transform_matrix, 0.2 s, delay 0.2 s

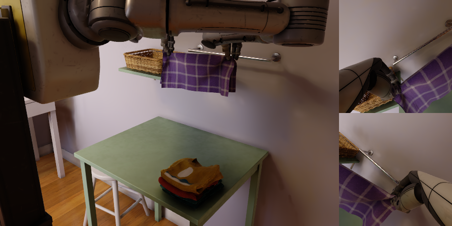R 688 -189 461, 32 5 -95, 93 19 32, 0, tips 18 49 132, 25 63 135, 7 61 135, -11 53 130. L 626 63 461, 32 6 -95, -93 -19 -32, 0, tips 18 -45 133, 22 -59 136, 6 -57 135, -11 -58 130. Base. Camera -317 -717 662, 72 59 -36, 64 -77 0
right matrix: -0.194 0.928 0.319 0.688 0.981 0.186 0.054 -0.189 -0.009 0.323 -0.946 0.461; gripper: 0.000; thumb: 0.018 0.049 0.132; index: 0.025 0.063 0.135; middle: 0.007 0.061 0.135; ring: -0.011 0.053 0.130
left matrix: 0.195 -0.928 0.316 0.626 -0.981 -0.186 0.058 0.063 0.005 -0.322 -0.947 0.461; gripper: 0.000; thumb: 0.018 -0.045 0.133; index: 0.022 -0.059 0.136; middle: 0.006 -0.057 0.135; ring: -0.011 -0.058 0.130
base: 0.000 0.000 0.000

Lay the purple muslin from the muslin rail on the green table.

right matrix: -0.260 0.936 0.237 0.693 0.966 0.253 0.057 -0.169 -0.007 0.244 -0.970 0.412; thumb: 0.020 0.071 0.121; index: 0.022 0.045 0.128; middle: 0.006 0.052 0.131; ring: -0.011 0.052 0.130
left matrix: 0.259 -0.937 0.233 0.608 -0.966 -0.252 0.062 0.077 0.001 -0.241 -0.970 0.413; thumb: 0.021 -0.071 0.121; index: 0.021 -0.041 0.128; middle: 0.006 -0.049 0.131; ring: -0.011 -0.057 0.130
